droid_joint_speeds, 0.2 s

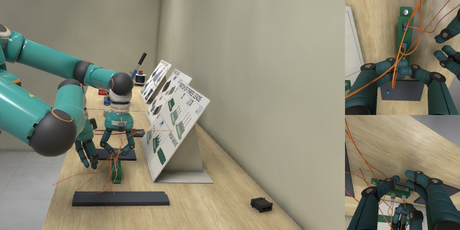R joints 72 35 -65 120 49 -92 -24, 399 -6 39, 27 13 -95, -45 90 -1, 10, tips 0 -14 146, 12 13 147, -12 13 146. L joints 82 33 -63 90 72 -93 70, 479 35 48, 0 0 -100, -100 1 0, 0, tips 0 0 123, 12 2 126, -12 -1 127. Torso joints 450. Base. Camera 421 -1019 435, 21 95 -22, 98 -19 9

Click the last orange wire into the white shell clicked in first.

[0.00, 0.00, 0.00, 0.00, 0.00, 0.00, 0.00, 0.92, 0.000, 0.000, 0.000, 0.000, 0.000, 0.000, 0.000, 0.000, 0.000, 0.00, 0.00, 0.00, -0.01, 0.00, 0.00, 0.00, 0.77, 0.000, 0.046, 0.007, 0.000, -0.026, 0.001, 0.000, -0.032, 0.005, 0.001, 0.000, 0.000, 0.00]
